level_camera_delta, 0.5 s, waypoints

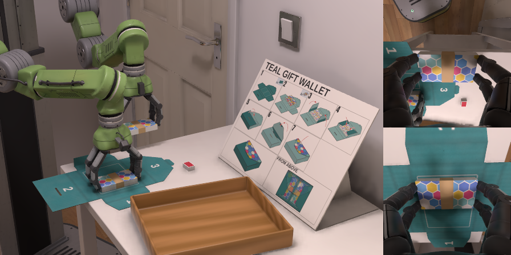R -202 727 1331, 0 100 0, -87 0 -50, 93, tips 18 -55 147, 18 54 147, -18 54 147, -18 -55 147. L -160 669 1539, 0 100 0, 87 0 49, 93, tips 18 56 147, 18 -53 147, -18 -53 147, -18 56 147. Base. Camera 747, 0 41 91, 100 1 0

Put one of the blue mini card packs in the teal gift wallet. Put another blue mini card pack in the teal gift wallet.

R500501500500500500516t500492500i500508500m500507500r500493500 L500500500500500500486t500490501i500518500m500517500r500479501 B500499500
